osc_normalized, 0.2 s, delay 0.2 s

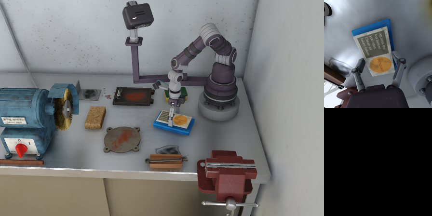R 117 -185 40, 1 0 -100, -95 32 -1, 70. Camera 1020 -193 796, -78 -3 -62, -4 100 0

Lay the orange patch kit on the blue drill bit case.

[-0.001, -0.001, -0.007, 0.000, 0.000, 0.000, -0.42]
